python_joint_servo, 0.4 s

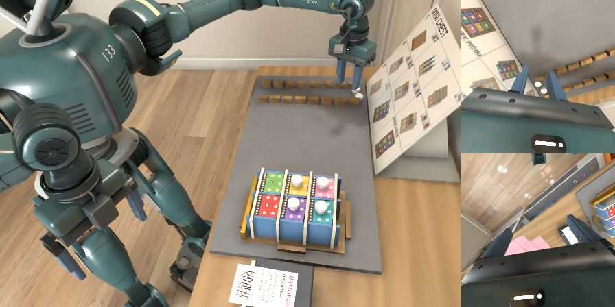R joints 111 52 -89 118 -70 99 -112, 373 -195 257, 0 0 -100, 0 100 0, 110. L joints 97 77 -97 80 -88 90 -100, 441 533 141, 1 -1 -100, -98 21 -1, 37. Torso joints 363. Base. Camera 749 -303 706, -50 54 -68, 79 60 -11
right.servo_j([1.932, 0.908, -1.555, 2.058, -1.230, 1.728, -1.962])
right.gripper.move(0.110)
left.servo_j([1.701, 1.347, -1.700, 1.388, -1.533, 1.563, -1.747])
left.gripper.move(0.037)
torso.move(0.363)
base.move(0.000, 0.000, 0.000)

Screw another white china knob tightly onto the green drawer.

right.servo_j([1.933, 0.907, -1.554, 2.056, -1.228, 1.731, -1.963])
left.servo_j([1.701, 1.328, -1.712, 0.999, -1.534, 1.568, -1.572])
torso.move(0.362)
